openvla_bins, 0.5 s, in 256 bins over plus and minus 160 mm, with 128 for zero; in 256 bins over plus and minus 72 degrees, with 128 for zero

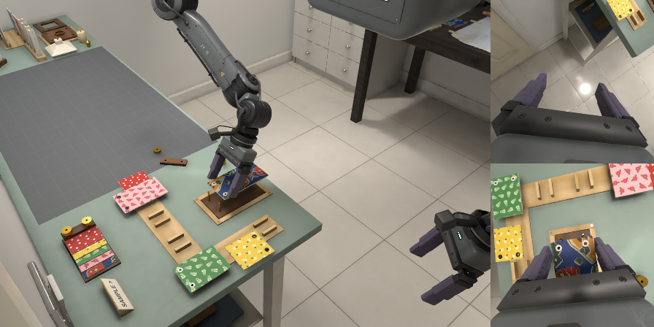R -60 54 1119, -40 86 31, -61 -50 62, 81. L 331 201 771, -46 65 60, 11 -63 77, 94. Base. Camera 830, -2 -77 -64

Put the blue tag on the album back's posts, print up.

128 130 131 128 128 128 198 128 128 128 128 128 128 255 128 128 128
